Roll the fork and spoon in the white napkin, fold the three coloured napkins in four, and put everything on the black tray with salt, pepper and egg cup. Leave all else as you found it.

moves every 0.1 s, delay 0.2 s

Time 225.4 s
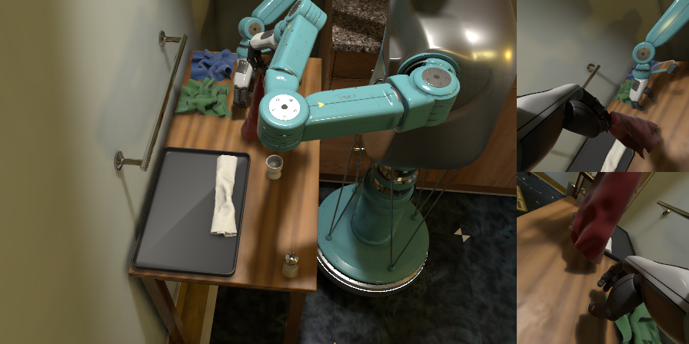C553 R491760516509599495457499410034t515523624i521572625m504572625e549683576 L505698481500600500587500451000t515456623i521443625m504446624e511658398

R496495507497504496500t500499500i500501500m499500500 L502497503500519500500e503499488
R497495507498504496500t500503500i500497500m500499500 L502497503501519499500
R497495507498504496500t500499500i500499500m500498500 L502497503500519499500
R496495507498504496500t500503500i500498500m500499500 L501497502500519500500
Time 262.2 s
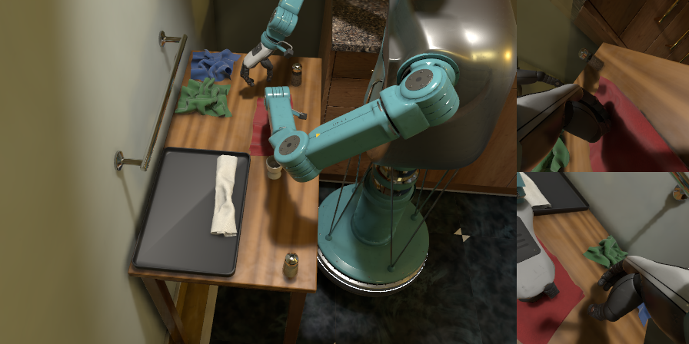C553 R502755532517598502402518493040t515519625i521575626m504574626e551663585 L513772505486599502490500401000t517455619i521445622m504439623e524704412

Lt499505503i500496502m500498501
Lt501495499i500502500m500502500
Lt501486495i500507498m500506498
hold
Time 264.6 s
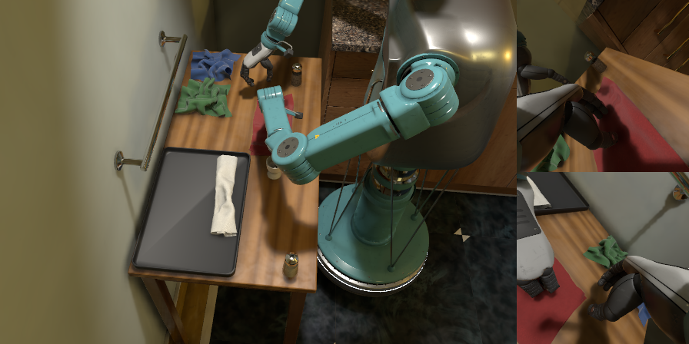C553 R502755532517598502402518493040t515519625i521575626m504574626e551663585 L513769502495600502490502401042t515482624i521425625m504425625e522702409

L499500497501500498500t500507500i500493500m500493500
L500500497500500498500t500502500i500498500m500498500
L500501498500500498500t500506500i500494500m500494500
L499503498
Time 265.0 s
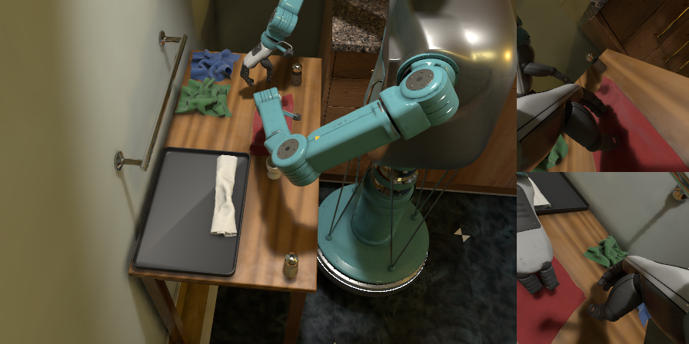C553 R502755532517598502402518493040t515519625i521575626m504574626e551663585 L512769500499600503490503401053t515487624i521419625m504419625e522702408

L500504499
L500503500
hold
L500501500
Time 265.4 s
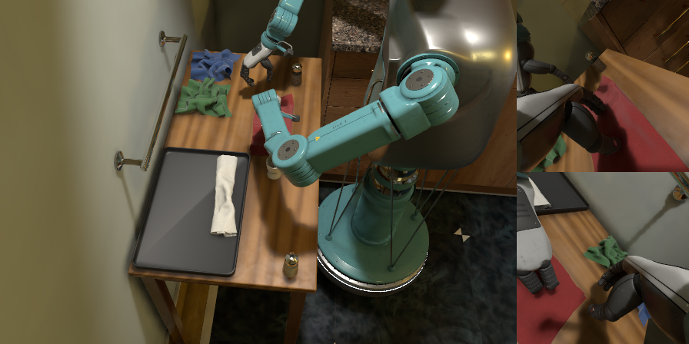C553 R502755532517598502402518493040t515519625i521575626m504574626e551663585 L512770500500600503490503401061t515491624i521415625m504415625e523702407

hold
hold
hold
L500503501
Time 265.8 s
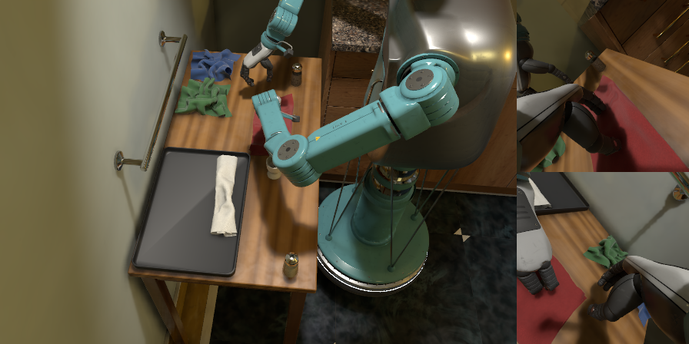C553 R502755532517598502402518493040t515519625i521575626m504574626e551663585 L512770500500600503490503401061t515491624i521415625m504415625e523702408

L501506502
L501507502
L500506501
hold
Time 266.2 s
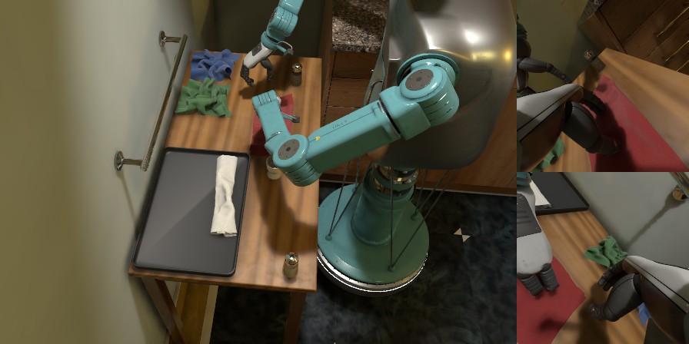C553 R502755532517598502402518493040t515519625i521575626m504574626e551663585 L512771500500600503490503401063t514493624i521415625m504415625e523703408

hold
L501504499t501497500
Lt501496500i500501500m500501500
Lt501495500i500502500
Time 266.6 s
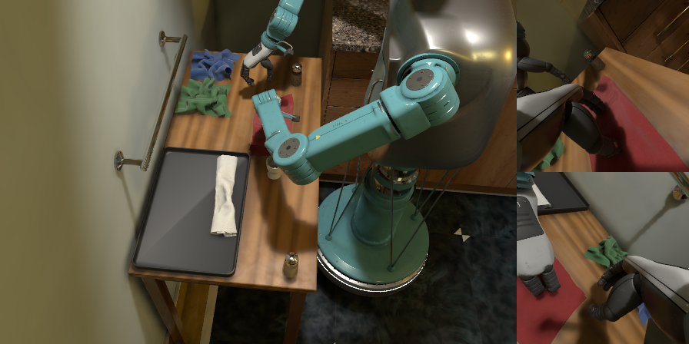C553 R502755532517598502402518493040t515519625i521575626m504574626e551663585 L512771501500600502490502401064t515494624i521415625m504415625e523703409

Lt501491500i499505500m500502500
L500503499t501488500i499506500m500503500
Lt501489500
Lt501489500i500505500m500504500
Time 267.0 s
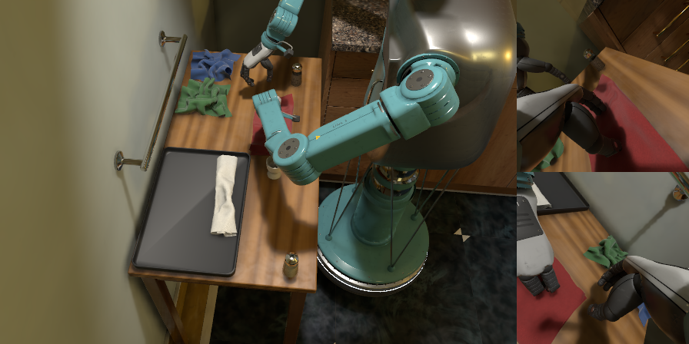C553 R502755532517598502402518493040t515519625i521575626m504574626e551663585 L512771500500600502490502401060t515492624i521418625m504416625e523703409

L501504500t500494500m500504500
Li500502500m500503500
Lt501500500i500498500m500501500
Lt500503500i500496500m500498500
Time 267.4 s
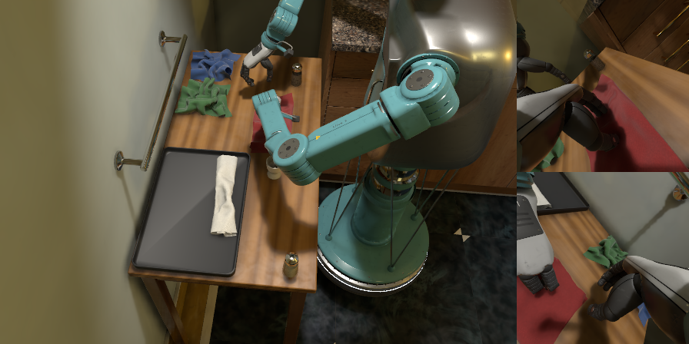C553 R502755532517598502402518493040t515519625i521575626m504574626e551663585 L512771500500600503490503401046t515484624i521424625m504421625e523703409

Lt500503500
L501503499t500503501
Lt500502501i501500500m500501500
L500504498t501501501i500501500
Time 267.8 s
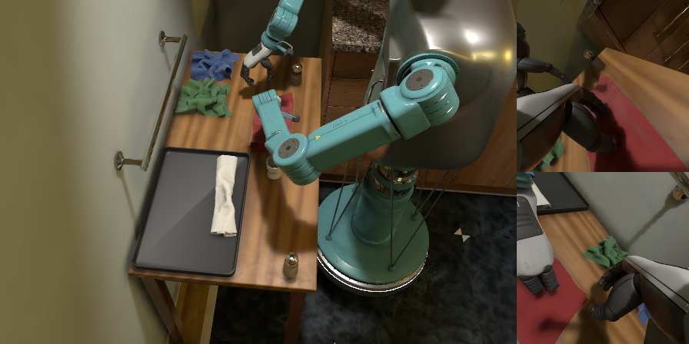C553 R502755532517598502402518493040t515519625i521575626m504574626e551663585 L512771501500600503490503401051t515485624i521420625m504419625e523703409

Lm500501500
Lt501498500i500501500
Lt501494500i500504500m500502500
Lt500499500i500501500m500501500
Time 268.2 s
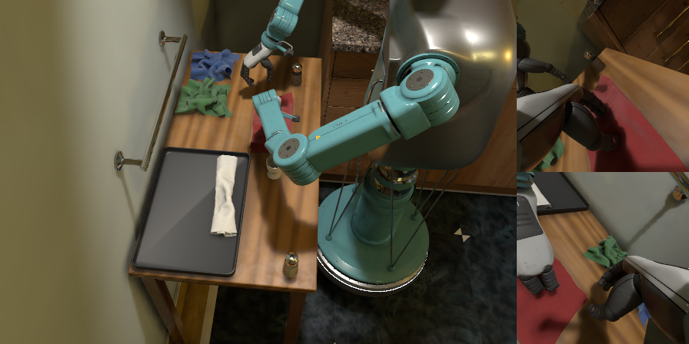C553 R502755532517598502402518493040t515519625i521575626m504574626e551663585 L512771501500600503490503401049t515485625i521421625m504420625e523703409

Lt501493499i500505499m500503499
Lt501487498i500508499m500505499
Lt501486498i500508499
Lt501490499m500504500
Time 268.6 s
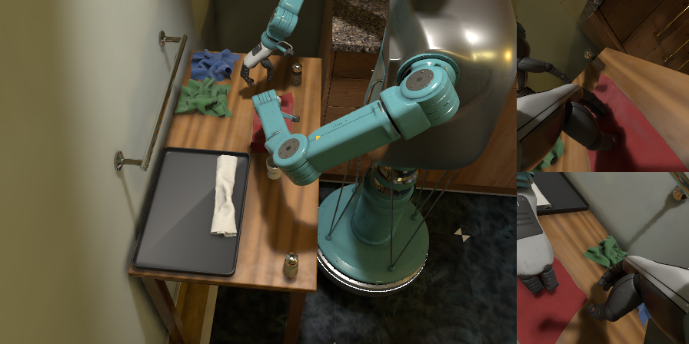C553 R502755532517598502402518493040t515519625i521575626m504574626e551663585 L512771500500600503490503401044t515482624i521425625m504423625e523703409

Lt500497500m500503500
Lt500501500
Lt500502501i500500501
Lt500503501i500499501
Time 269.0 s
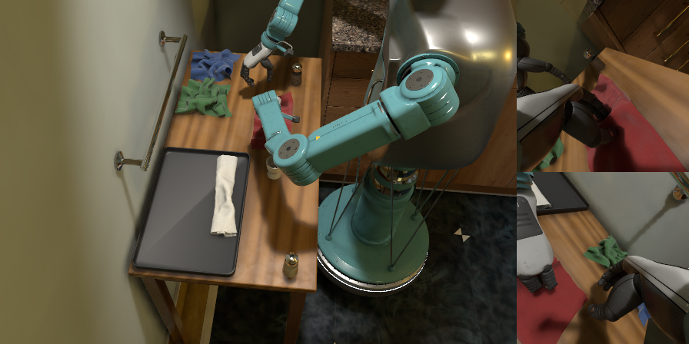C553 R502755532517598502402518493040t515519625i521575626m504574626e551663585 L512771500500600503490503401028t515472623i521431624m504427624e523703409

Lt500503501
Lm500501501
L500502499t500503501
L500501499t500505501i500498500m500500501
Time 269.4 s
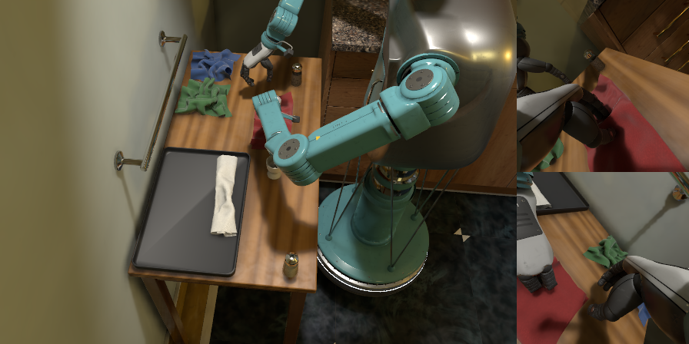C553 R502755532517598502402518493040t515519625i521575626m504574626e551663585 L512771501500600503490503401028t515472623i521430625m504428624e523703409

L500499499t500506501i500497500m500499500
L500497499499500499500t500506501i500497500m500498500
L500494500m500499500
L500494502
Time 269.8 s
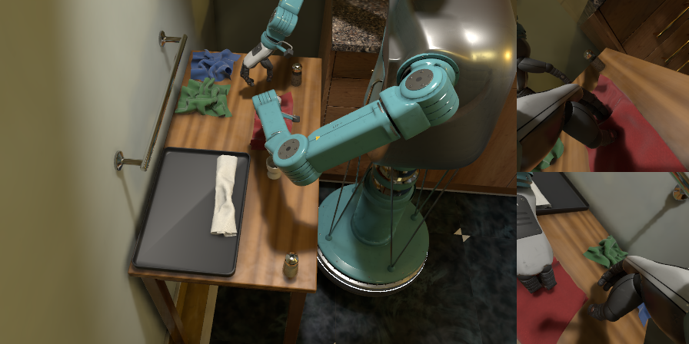C553 R502755532517598502402518493040t515519625i521575626m504574626e551663585 L512771500500600503490503401033t515477624i521428625m504428625e523703409

L500495504499499500500m500499500
L501497506t500501500
L501499508500500500500i500499500
L501500507
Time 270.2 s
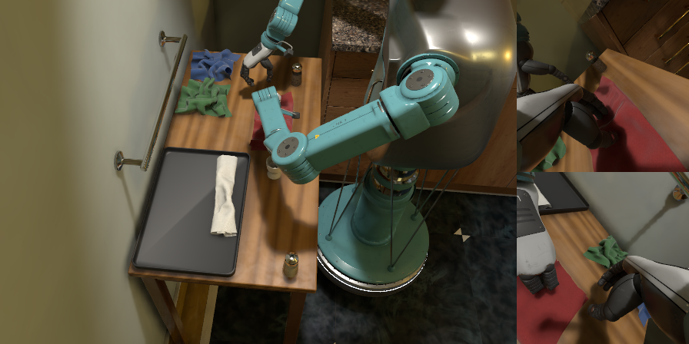C553 R502755532517598502402518493040t515519625i521575626m504574626e551663585 L513769501501600502491502400037t515479624i521427625m504427625e522702409

L500500505
hold
L500500501
hold
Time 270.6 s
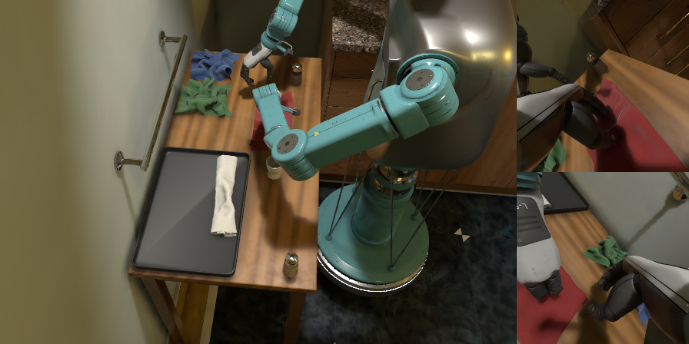C553 R502755532517598502402518493040t515519625i521575626m504574626e551663585 L513769504501600502491502400038t515480624i521426625m504426625e522702412

hold
hold
L500503500
L500507499
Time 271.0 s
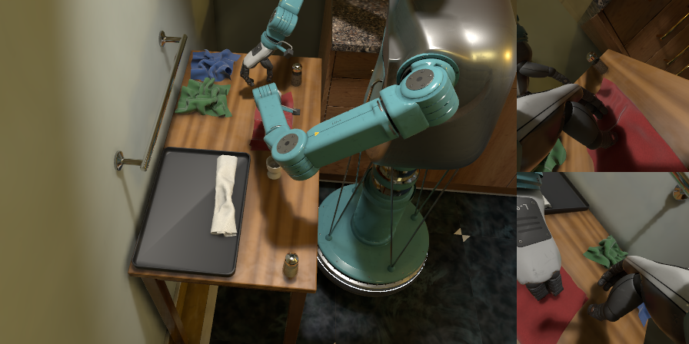C553 R502755532517598502402518493040t515519625i521575626m504574626e551663585 L513769504501600502491502400038t515480624i521426625m504426625e522702412

L500509499
L500509500
L500508500
hold
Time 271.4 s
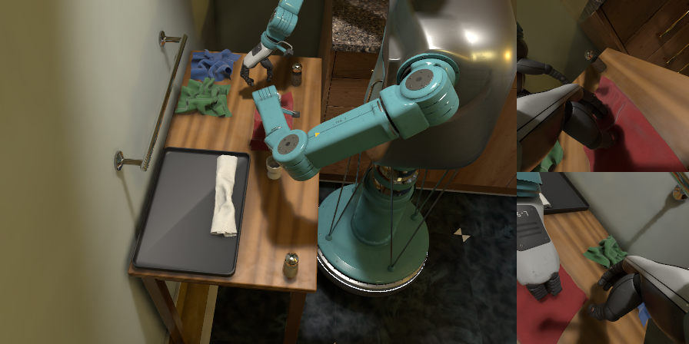C553 R502755532517598502402518493040t515519625i521575626m504574626e551663585 L513771504501600502491502400039t515480624i521426625m504426625e523703412

hold
L501505498m500501500
L501504498t500497500i500501500
Lt500493499i500504499m500502499
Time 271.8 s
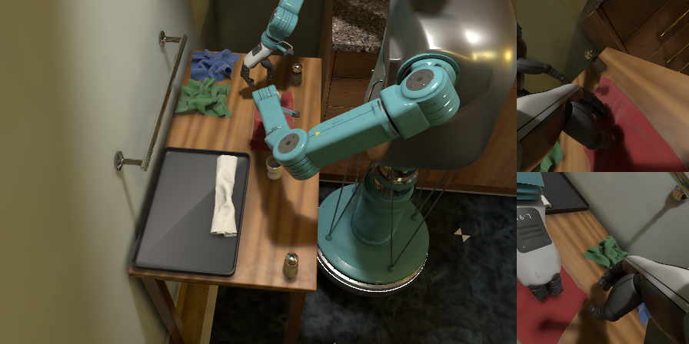C553 R502755532517598502402518493040t515519625i521575626m504574626e551663585 L513771504501600502491502400040t515481624i521426625m504426625e523703413

Lt501489498i500507499m500504499
L500503499
Lt501487498i500507499m500504499
L500503500m500504499
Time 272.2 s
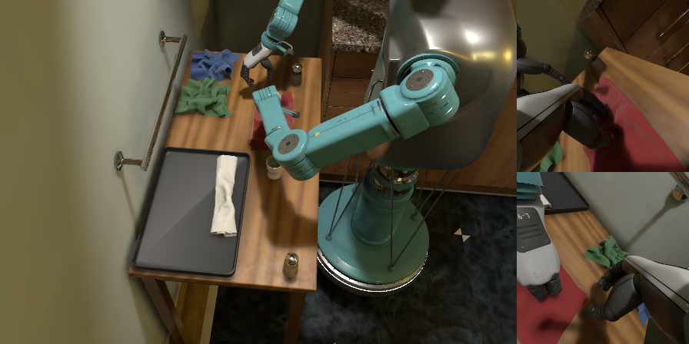C553 R502755532517598502402518493040t515519625i521575626m504574626e551663585 L513771504501600502491502400029t515475623i521431625m504429625e523703413

Lt500496500m500503500
L501503499t500501501
L500504499t500504501i500499501m500501501
Lt500504501
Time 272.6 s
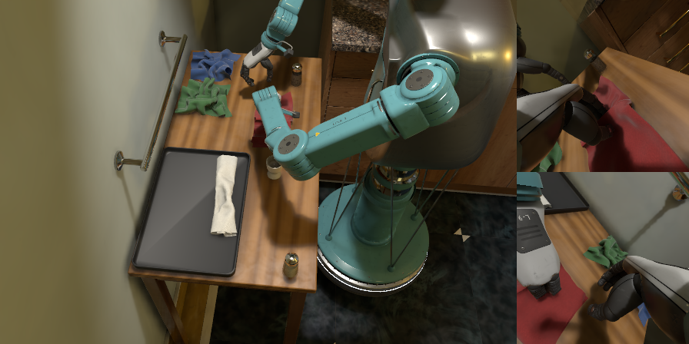C553 R502755532517598502402518493040t515519625i521575626m504574626e551663585 L513772504501600502491502400016t516465622i521436624m504433624e523703413

Lt500505502
Li500498501
Lt499505502
L500504498t499507502i500497501m500498501
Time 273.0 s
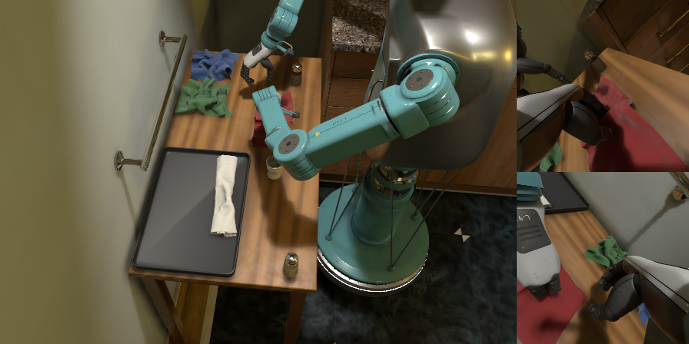C553 R502755532517598502402518493040t515519625i521575626m504574626e551663585 L513772504501600503491503400016t516467623i521436624m504434624e523703413

Lt499509502i500496501m500497501
Li500495500
Lt499510501i500496500m500497500
Lt500510501i500496500m500497500
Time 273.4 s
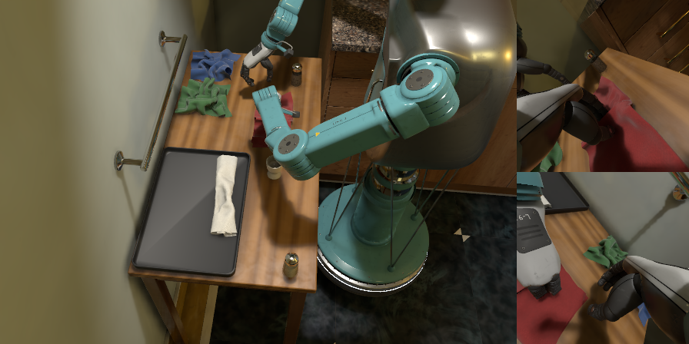C553 R502755532517598502402518493040t515519625i521575626m504574626e551663585 L513771504501600502491502400020t515468623i521434625m504433625e523703413

L500504497t500511501i500499500
Lt500508501
Lt500501501
Lt500494500i500503500m500502500
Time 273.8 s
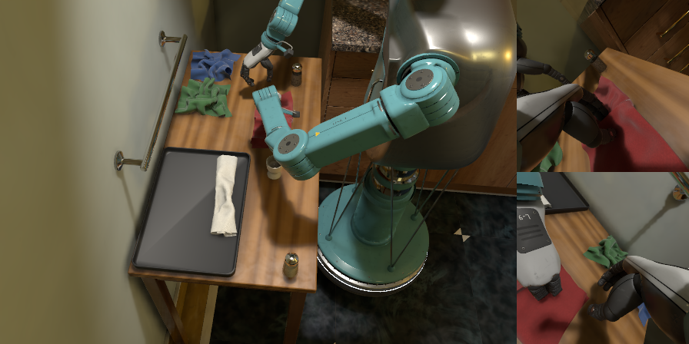C553 R502755532517598502402518493040t515519625i521575626m504574626e551663585 L513771504501600502491502400029t515474624i521430625m504430625e523703413

Lt501488498i500507499m500504499
Lt501485496i500509498m500505498
Lt501486496i500509498m500506499
Lt501493498i500505499
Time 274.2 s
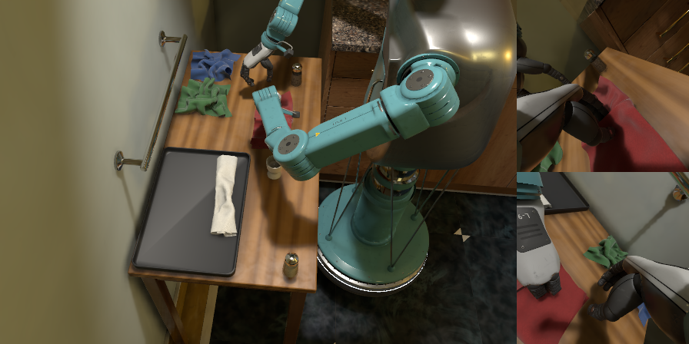C553 R502755532517598502402518493040t515519625i521575626m504574626e551663585 L513772504501600502491502400019t515467623i521434625m504432625e523703413

Lt500496499i500503499m500503500
L500503499t500499500i500502500m500502500
L500504499t500501501i500500501
Lt500504502i500499501m500500501
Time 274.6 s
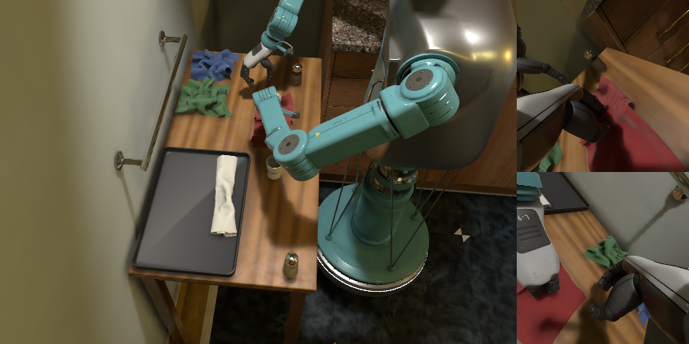C553 R502755532517598502402518493040t515519625i521575626m504574626e551663585 L513772504501600502491502400004t516458620i521440623m504437624e523703413

Lt500505502i500498501
Lt499505502i500497501
Lm500499501
L500505498t499508503i500495502m500498502
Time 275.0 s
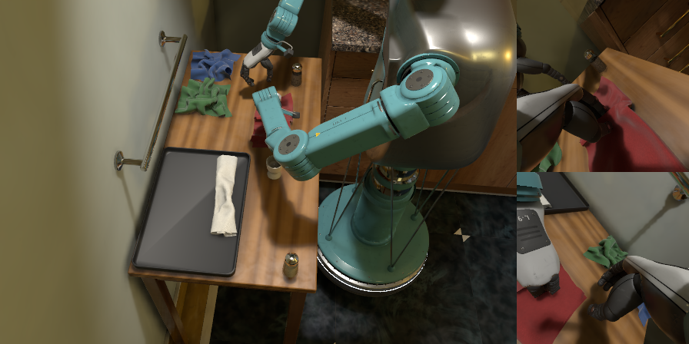C553 R502755532517598502402518493040t515519625i521575626m504574626e551663585 L513772504501600503491503400005t516460622i521441623m504438624e523704413

Lt499506502m500498501
L500504498t500501501i500499501m500499501
Lt500497500i500502500m500501500
Lt500498500
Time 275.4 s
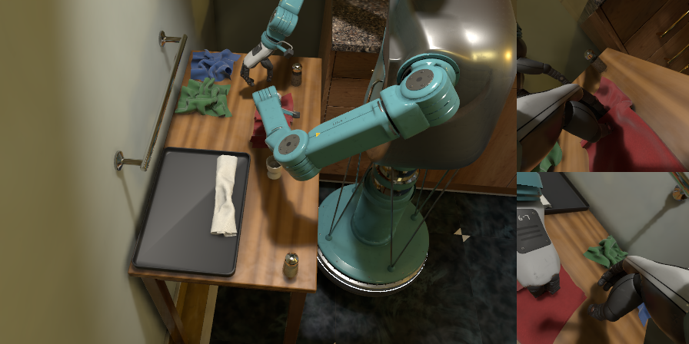C553 R502755532517598502402518493040t515519625i521575626m504574626e551663585 L513772504501600503491503400009t516462623i521439625m504438625e523704413

L500504498t501491497i500506498m500504499
Lt502484493i500512496m500507498
Lt502482492i499513495m500507498
Lt502483492m500505498
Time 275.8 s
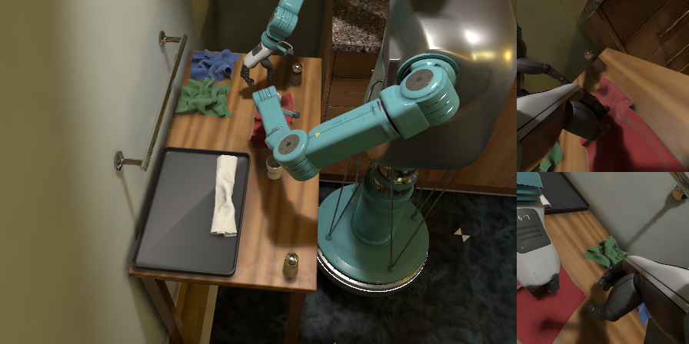C553 R502755532517598502402518493040t515519625i521575626m504574626e551663585 L513772504501600503491503400002t516458622i521442624m504440624e523704413

L500504498t502482492m500504498
Li500513495m500504498
hold
Lm500505498
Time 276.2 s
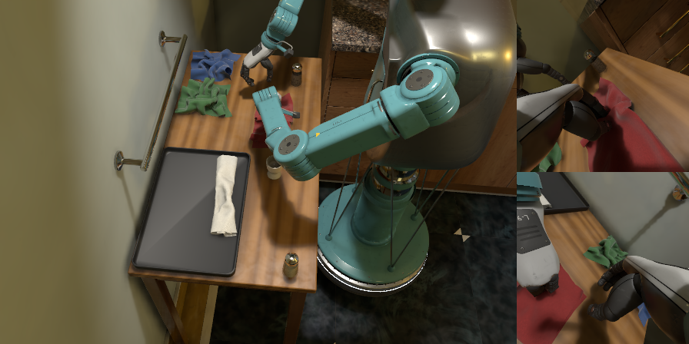C553 R502755532517598502402518493040t515519625i521575626m504574626e551663585 L513772504501600503491503400000t516458622i520442624m504443623e523704413

Lt502482492
hold
hold
L500503499
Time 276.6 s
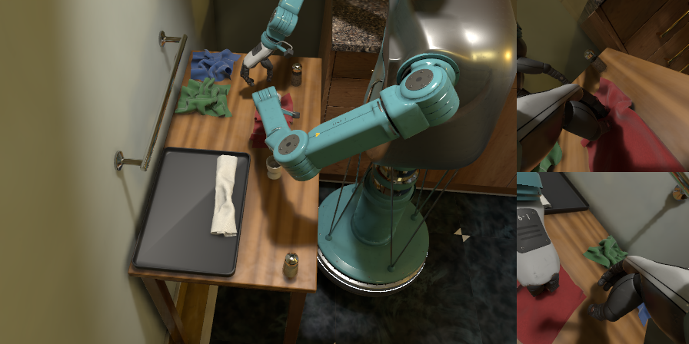C553 R502755532517598502402518493040t515519625i521575626m504574626e551663585 L513772504501600503491503400000t516458622i521442624m504443623e523704413

L500501499
L500497498
L500492499499500500500t502482492
L500488500499500501500i499513495
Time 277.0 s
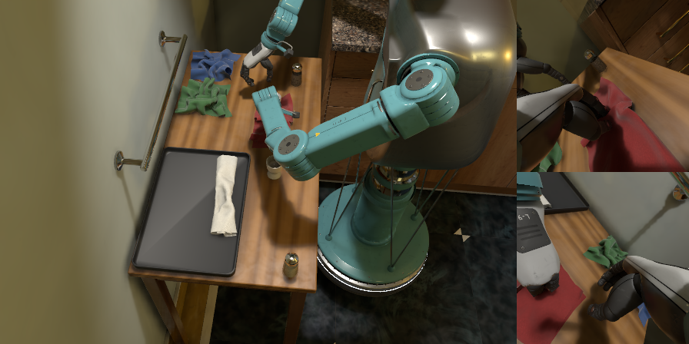C553 R502755532517598502402518493040t515519625i521575626m504574626e551663585 L513772504501600502491502400000t516457622i521443624m504443623e523704413

L500486500
L500485500499500500500i499514495
L500485500498500500500t502482492
L500487500
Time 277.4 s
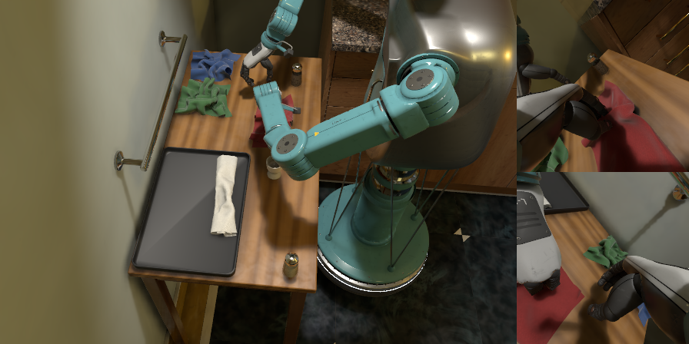C553 R502755532517598502402518493040t515519625i521575626m504574626e551663585 L513767504500600501491501400000t516457622i522442624m504443623e522702411

L500489500m501505498
L499492500t502482492
L500495500
Li498514494
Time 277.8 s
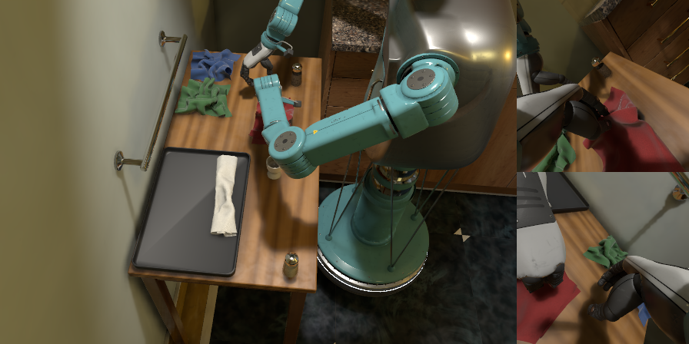C553 R502755532517598502402518493040t515519625i521575626m504574626e551663585 L513761504500600500491500400000t516456622i522443624m504443623e521699411

Lm500506498
hold
hold
Lt502481491
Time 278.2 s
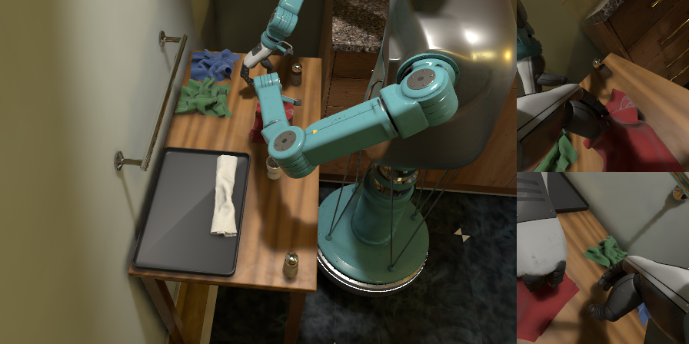C553 R502755532517598502402518493040t515519625i521575626m504574626e551663585 L513761504500600500491500400000t516456622i522443624m504444624e520699411

L500499500
L500498500
L500495500
L500491500
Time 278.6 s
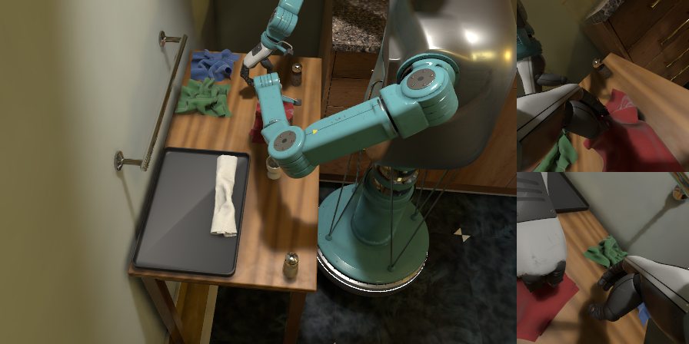C553 R502755532517598502402518493040t515519625i521575626m504574626e551663585 L513760504500600500491500400000t516456622i522443624m504444624e520699411

L499487501
L499485501
L500484501
L500484500500501500500
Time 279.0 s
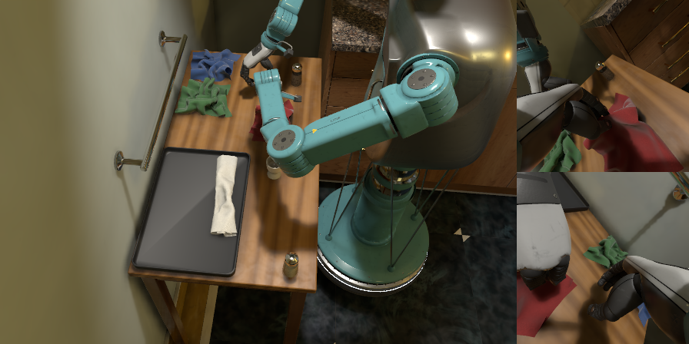C553 R502755532517598502402518493040t515519625i521575626m504574626e551663585 L513755504500600500491500400000t516456622i522443624m504444624e519696410

L500485500
L500487500
L500490501
L500493500
